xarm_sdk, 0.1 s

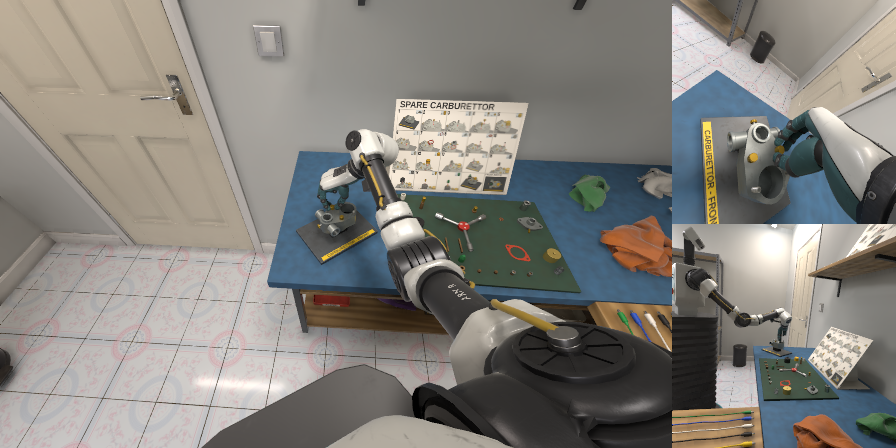R 588 -280 106, 3 4 -100, 53 84 5, 8, tips 16 35 124, 24 58 126, 6 58 126, -10 40 66, -21 39 60. Base. Head -26 49. Camera 68 -38 694, 58 -28 -76, -43 -90 0
arm.set_servo_cartesian([587.9, -280.0, 105.6, 177.2, 0.4, 147.7])
arm.set_gripper_position(73)
arm.move_thumb(15.8, 34.6, 124.4)
arm.move_index(23.7, 58.2, 125.9)
arm.move_middle(6.5, 57.5, 125.8)
arm.move_ring(-9.9, 40.4, 65.6)
arm.move_little(-21.5, 38.6, 59.8)
base.move(0.0, 0.0, 0.0)
head.move(-25.7, 48.8)

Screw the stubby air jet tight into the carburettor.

arm.set_servo_cartesian([588.3, -280.4, 105.5, 177.1, 0.3, 164.2])
arm.set_gripper_position(51)
arm.move_thumb(14.8, 36.6, 123.4)
arm.move_index(23.7, 56.2, 124.9)
arm.move_middle(6.5, 55.5, 124.8)
arm.move_ring(-10.0, 40.4, 65.8)
arm.move_little(-21.3, 38.6, 60.0)
base.move(0.0, 0.1, 0.0)
head.move(-25.6, 48.7)
